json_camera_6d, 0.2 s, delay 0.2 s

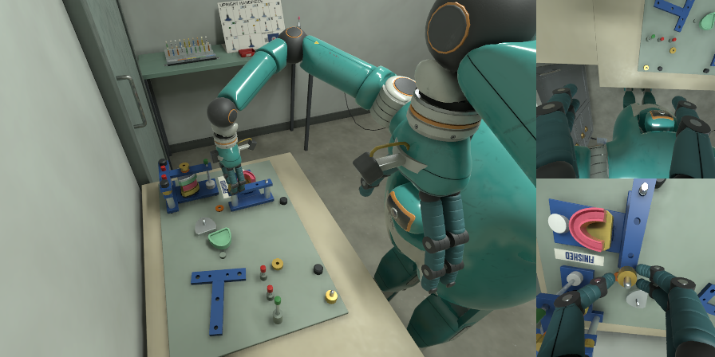R -104 17 896, 3 75 66, 51 56 -66, 28, tips 0 -23 146, 12 22 147, -12 22 147. L 162 60 383, 2 75 66, -30 -63 72, 126, tips 0 75 145, 12 -74 147, -12 -74 147. Base. Camera 707, -2 -75 -66
{"right": {"position": [-0.104, 0.017, 0.896], "rotation": [0.860, -0.353, 0.367, 0.509, 0.556, -0.657], "gripper": 0.028, "thumb": [0.000, -0.023, 0.146], "index": [0.012, 0.022, 0.147], "middle": [-0.012, 0.022, 0.147]}, "left": {"position": [0.162, 0.060, 0.383], "rotation": [-0.954, 0.215, -0.211, -0.300, -0.627, 0.719], "gripper": 0.126, "thumb": [0.000, 0.075, 0.145], "index": [0.012, -0.074, 0.147], "middle": [-0.012, -0.074, 0.147]}, "base": [0.000, 0.000, 0.000]}

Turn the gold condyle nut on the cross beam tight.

{"right": {"position": [-0.106, 0.018, 0.896], "rotation": [0.331, -0.625, 0.707, 0.943, 0.198, -0.267], "gripper": 0.029, "thumb": [0.000, -0.022, 0.146], "index": [0.012, 0.022, 0.147], "middle": [-0.012, 0.022, 0.147]}, "left": {"position": [0.162, 0.059, 0.383], "rotation": [-0.954, 0.215, -0.211, -0.300, -0.627, 0.719], "gripper": 0.126, "thumb": [0.000, 0.075, 0.145], "index": [0.012, -0.074, 0.147], "middle": [-0.012, -0.074, 0.147]}, "base": [0.000, 0.000, 0.000]}
